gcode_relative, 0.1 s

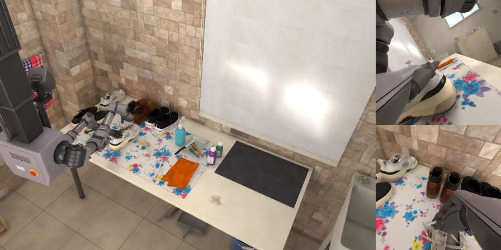R 714 -75 867, -12 38 -92, 97 -17 -20, 0, tips 12 43 125, 20 48 125, 5 45 62, -12 43 56, -28 40 51. L 552 -58 787, -13 -49 -86, -5 87 -48, 32, tips 56 -104 74, 31 -149 89, 5 -153 102, -20 -145 97, -45 -127 79. Base. Camera -801 -1124 2333, 73 25 -64, 35 -94 2

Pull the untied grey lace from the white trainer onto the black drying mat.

T1 G91 G1 X0.6 Y1.4 Z11.5 A0.2 B-0.5 C0.5 S0.0
T1 M100 (index) 0.0 -1.2 -0.9
T2 G91 G1 X0.0 Y0.0 Z0.0 A0.0 B0.0 C0.0 S28.4
